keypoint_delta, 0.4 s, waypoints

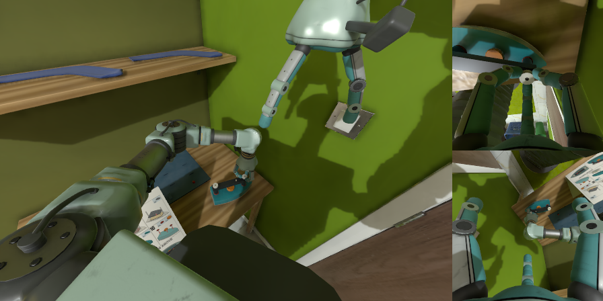R 130 132 251, 0 100 0, -91 0 42, 142, tips 0 -82 147, 71 41 147, -71 41 147. L 91 602 438, 0 100 0, 52 0 86, 20, tips 0 17 146, 17 -8 146, -15 -9 146. Base. Camera 718, 0 70 72, 100 0 0

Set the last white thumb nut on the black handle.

R500500500 L500501499504501476499501526t500493497i489506495m508505496 B500500500
